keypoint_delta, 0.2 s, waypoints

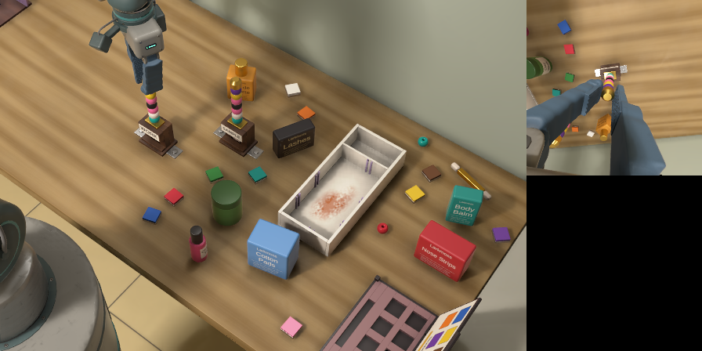R -204 1008 946, 0 100 0, -47 0 88, 19. Base. Camera 1176, 0 81 59, 100 0 0

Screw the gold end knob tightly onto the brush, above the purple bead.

R505500499481501502519500503 B500500500
